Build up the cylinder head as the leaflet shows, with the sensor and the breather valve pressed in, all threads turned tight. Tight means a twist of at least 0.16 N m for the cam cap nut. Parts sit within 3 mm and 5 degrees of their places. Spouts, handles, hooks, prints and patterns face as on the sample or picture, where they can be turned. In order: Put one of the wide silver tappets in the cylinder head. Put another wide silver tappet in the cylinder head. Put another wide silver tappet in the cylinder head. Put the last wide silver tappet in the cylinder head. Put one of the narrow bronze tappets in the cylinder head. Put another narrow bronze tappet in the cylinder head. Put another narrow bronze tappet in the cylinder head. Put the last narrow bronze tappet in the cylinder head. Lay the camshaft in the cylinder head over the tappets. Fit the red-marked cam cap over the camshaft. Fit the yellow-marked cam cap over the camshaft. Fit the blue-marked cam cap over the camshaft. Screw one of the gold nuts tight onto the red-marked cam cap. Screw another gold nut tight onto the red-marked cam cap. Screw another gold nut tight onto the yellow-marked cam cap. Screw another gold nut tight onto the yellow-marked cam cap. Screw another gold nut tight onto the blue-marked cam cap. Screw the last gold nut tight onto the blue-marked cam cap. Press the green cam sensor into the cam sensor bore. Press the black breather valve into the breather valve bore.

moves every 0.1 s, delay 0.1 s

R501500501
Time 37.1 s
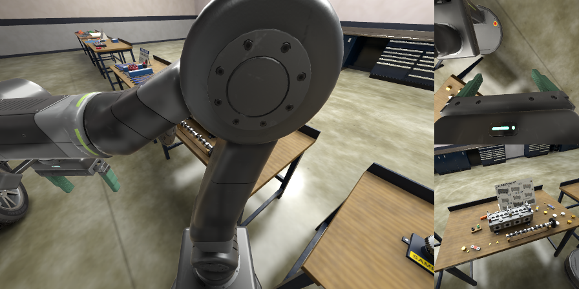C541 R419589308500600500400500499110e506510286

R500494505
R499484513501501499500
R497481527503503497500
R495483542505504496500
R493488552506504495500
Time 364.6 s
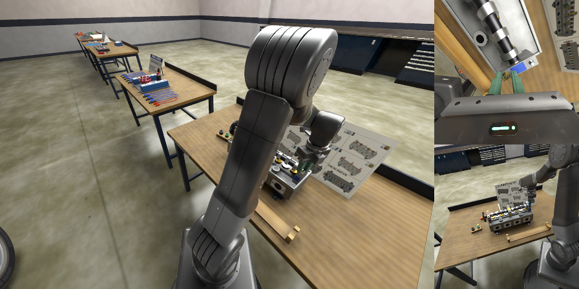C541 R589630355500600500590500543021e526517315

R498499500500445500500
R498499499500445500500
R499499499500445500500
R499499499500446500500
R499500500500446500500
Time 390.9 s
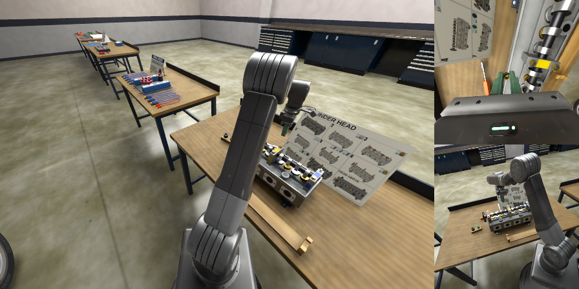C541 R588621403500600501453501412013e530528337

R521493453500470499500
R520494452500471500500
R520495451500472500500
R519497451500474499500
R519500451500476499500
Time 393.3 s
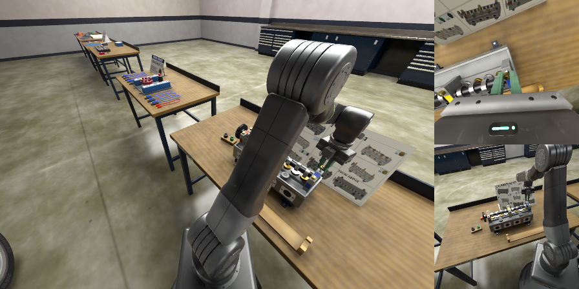C541 R609626355500600501541500409013e537522318

R499504500
R499504499
R499507499
R499509499
R499500500
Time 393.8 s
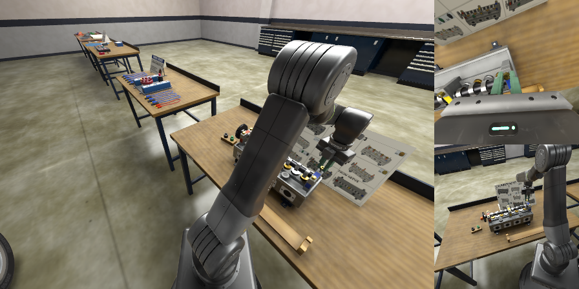C541 R610627355501600501541501409013e538522318

hold
hold
hold
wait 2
R498498499
R498497499
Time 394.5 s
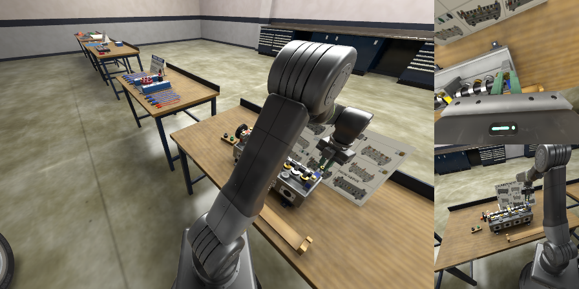C541 R609627355500600501541500409013e537522318

R499497499
hold
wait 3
R499500500
R499502499
R499503499
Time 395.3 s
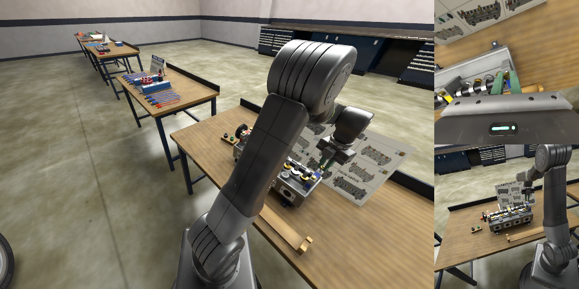C541 R609626355501600501541500409013e537522318

R499503499
R499504500
R500505500
R500504500
R500503500
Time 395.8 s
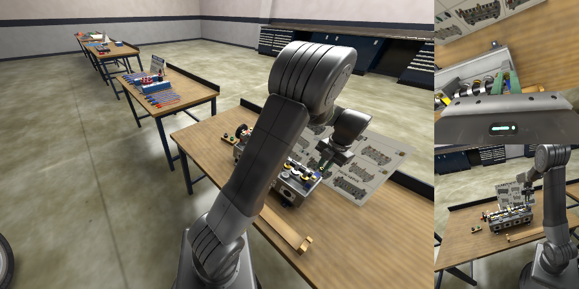C541 R609629355500600501541500409013e538523319

hold
hold
R500501500500511499500
R500501500500525499500
R500501500500539500500
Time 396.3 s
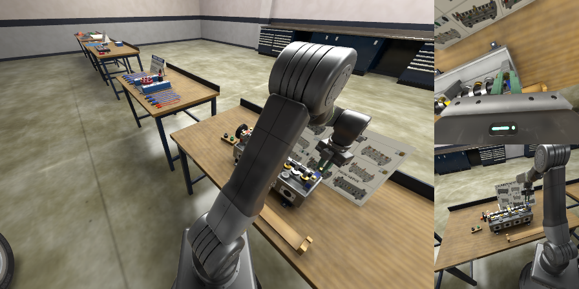C541 R609629355500600500524500403013e538523319

R500501500500549500500
R500501500500554499500
R500501500500555500500
R500501500500556500500
R500501501499556500500
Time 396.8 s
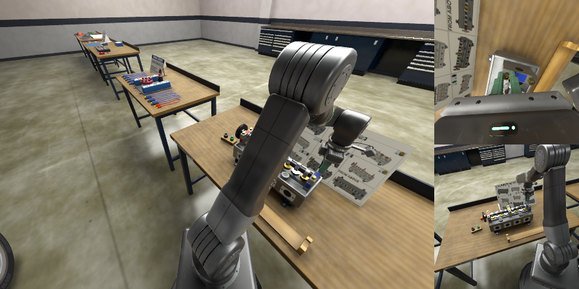C541 R609629355500600500432500427013e538523319

R500501501500555500500
R500501501500555500500
R501501501500555500500
R501501501500555499500
R501501501500556499500
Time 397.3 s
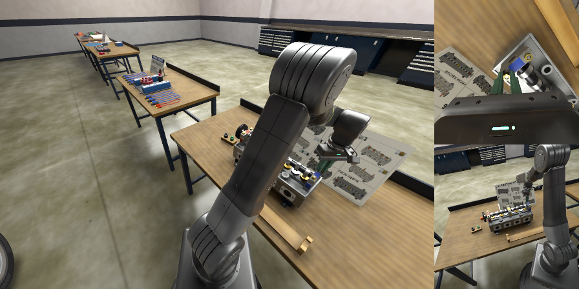C541 R609629355500600499402500522013e538523319

R501501501500556500500
R501501501500555500500
R502501501500555500500
R502500501500556500500
R502500501500556499500
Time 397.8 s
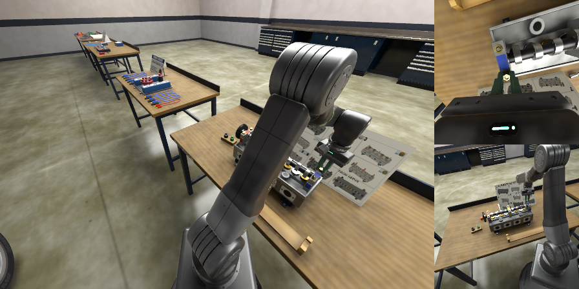C541 R609629355498600500471500596013e539523319

R502500501500555499500
R502500500500555499500
R502500500500555499500
R502500500500555500500
R502500500499555500500
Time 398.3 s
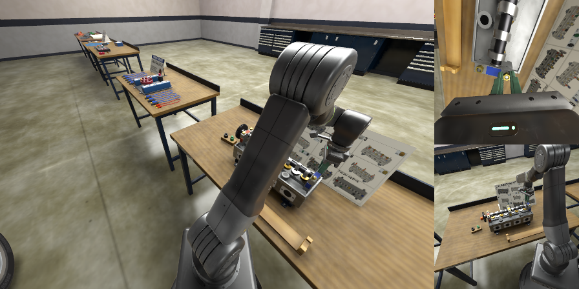C541 R609629355499600501568500574013e538523319

R502500500499556500500
R502500499500556499500
R502500499500555499500
R501500499499555499500
R501500499499553499500
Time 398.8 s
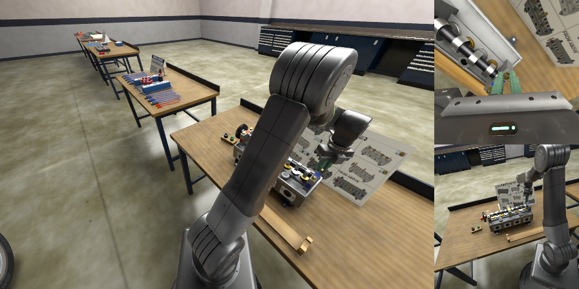C541 R609629355500600501598501478013e538523319

R501500499500544500500
R501500499500532500500
R501500499499517500500
hold
hold
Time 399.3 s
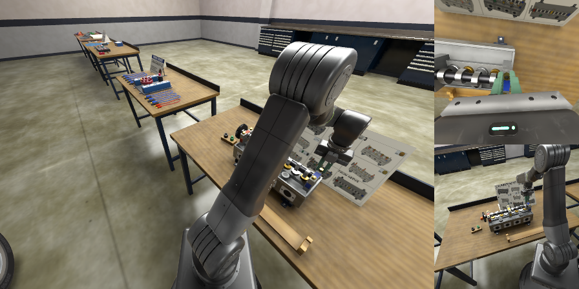C541 R609629355500600501576501435013e538523319

R499499500500500500500
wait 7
R499499500500500500510
R499499500500500500508
hold
hold
hold
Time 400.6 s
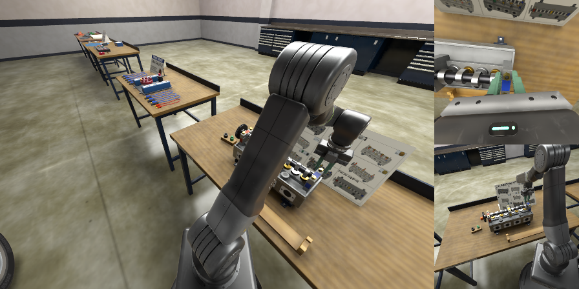C541 R609629355500600501576501435021e538523319

R499500499500495500500
R499500498500488499500
R499499498500480499500
R498499499500472500500
R499499500500463500500
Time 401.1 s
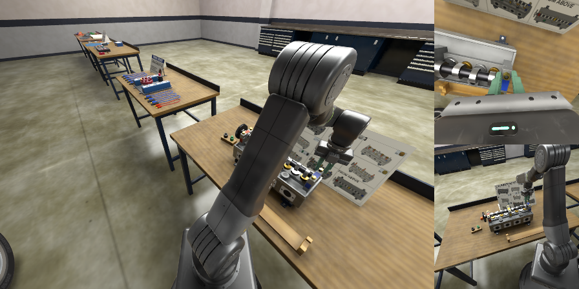C541 R609629355500600501589500454021e538523319

R499499500500453500500
R499499500500447500500
R499500499500446500500
R499500499500446500500
R499499499500445500500
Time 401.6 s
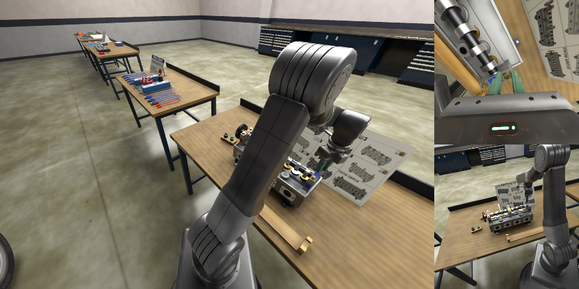C541 R609629355500600500590500544021e538523319

R499499500500445500500
R499499500500446500500
R499499499500446500500
R499499499500445500500
R499500499500445500500
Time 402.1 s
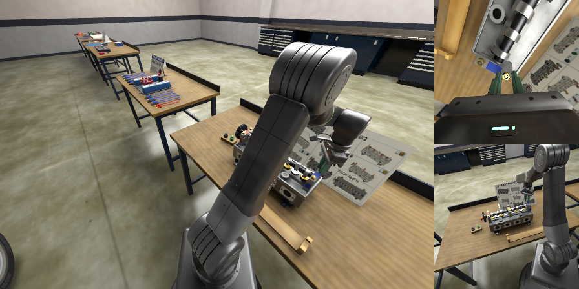C541 R609629355499600500507500600021e538523319

R499500500500445500500
R499499500500446500500
R499499499500446500500
R499499499500445500500
R499499499500445500500
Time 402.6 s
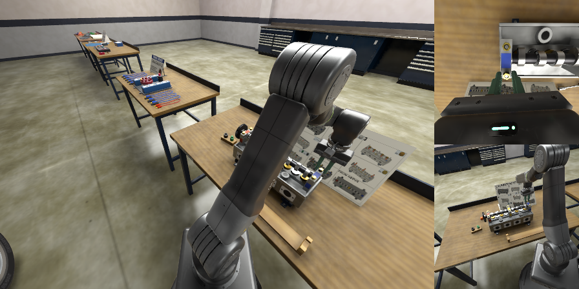C541 R609629355500600499417500556021e538523319

R499499500500446500500
R499499500500446500500
R499500499500445500500
R499500499500445500500
R499499499501445500500
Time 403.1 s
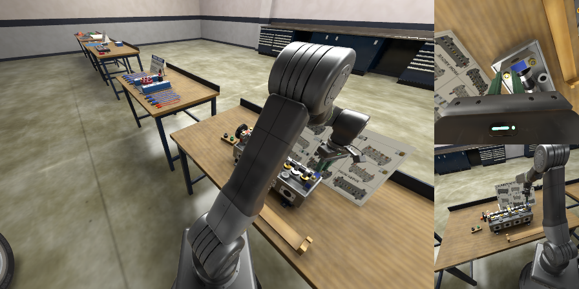C541 R609629355500600499410500456021e538523319

R499499500501446500500
R499499499500452499500
R499499500500460499500
R499499500500474500500
hold
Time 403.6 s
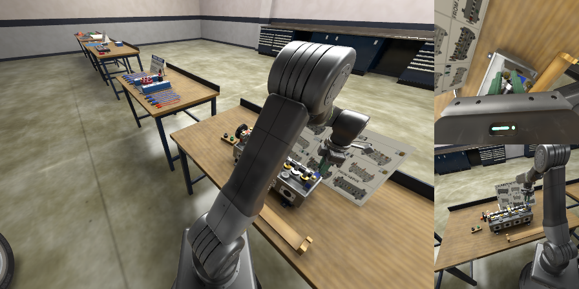C541 R609629355501600500477500403021e537522319

R500500499500498500500
R499499499500500500479
hold
hold
hold
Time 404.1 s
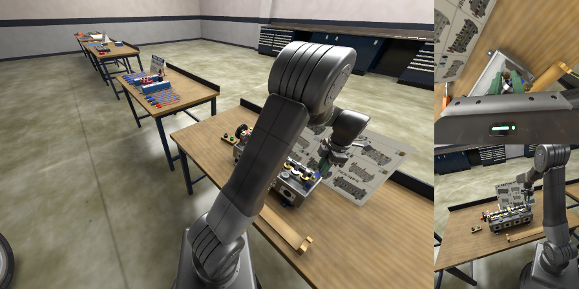C541 R609629355501600500481500402016e537522319

hold
R499500500500511500500
R499500500500529500500
R499500500500542500500
R499500500500550500500
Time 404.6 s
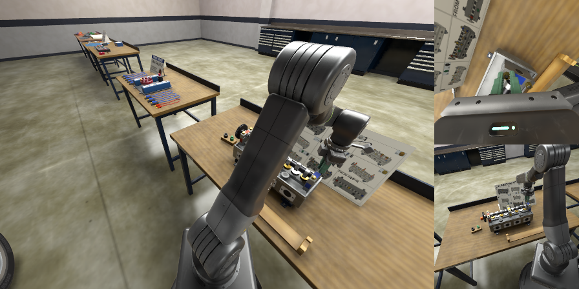C541 R609629355500600500453500412013e538523319

R499500500500554500500
R499500500500554500500
R499500500500554500500
R499500500500555500500
R499500500500555500500
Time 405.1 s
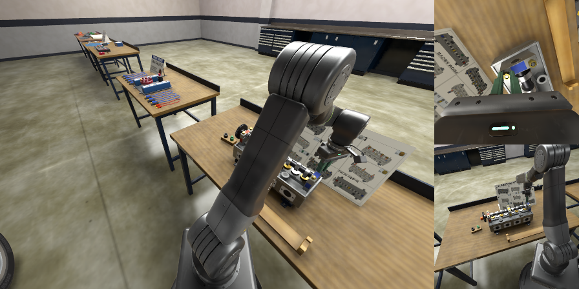C541 R609629355500600499400500494013e538523319

R499500500500555500500
R499500500500554500500
R499500500500554500500
R499500500500555500500
R499500500500555500500
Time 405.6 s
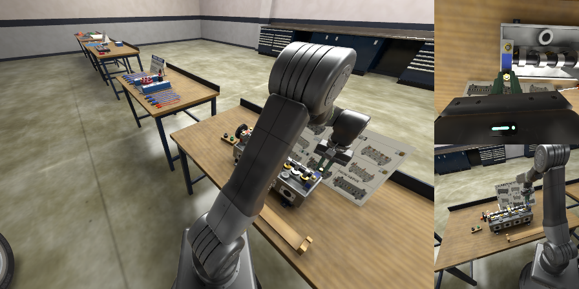C541 R609629355500600499444500583013e538523319

R499500500500555500500
R499500500500554500500
R499500500500554500500
R499500500500555500500
R499500500500555500500
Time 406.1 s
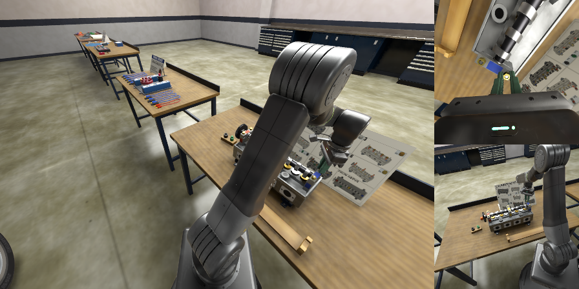C541 R609629355499600500544500590013e538523319

R499500500500555500500
R499500500500554500500
R499500500500554500500
R499500500500555500500
R499500500500555500500
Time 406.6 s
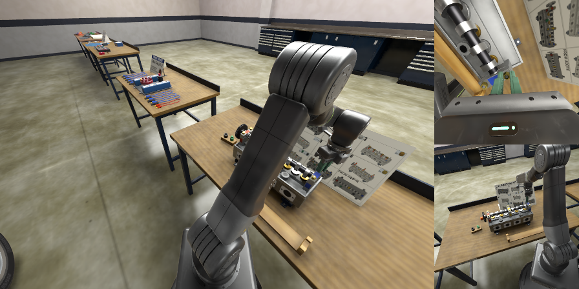C541 R609629355500600500600500507013e538523319

R499500500500551500500
R499500500500546500500
R499500500500532500500
R499500500500514500500
hold
